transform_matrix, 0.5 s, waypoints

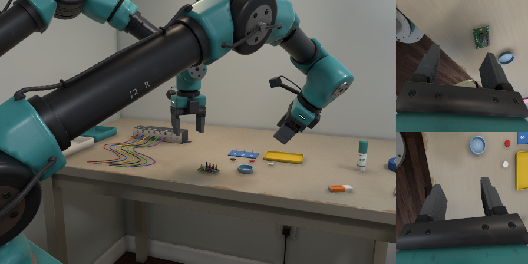R 780 -224 161, 0 62 -79, 90 35 27, 56. L 708 55 135, 0 0 -100, 90 -43 0, 66. Camera -128 -696 398, 74 63 -23, 65 -76 1
right matrix: -0.445 0.895 -0.003 0.780 0.702 0.351 0.619 -0.224 0.555 0.274 -0.785 0.161; gripper: 0.056
left matrix: 0.432 0.902 0.004 0.708 0.902 -0.432 0.002 0.055 0.004 0.003 -1.000 0.135; gripper: 0.066

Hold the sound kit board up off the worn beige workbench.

right matrix: -0.006 1.000 -0.002 0.821 0.578 0.005 0.816 -0.200 0.816 0.004 -0.578 0.131
left matrix: -0.019 1.000 0.004 0.750 1.000 0.019 -0.005 -0.008 -0.005 0.004 -1.000 0.053
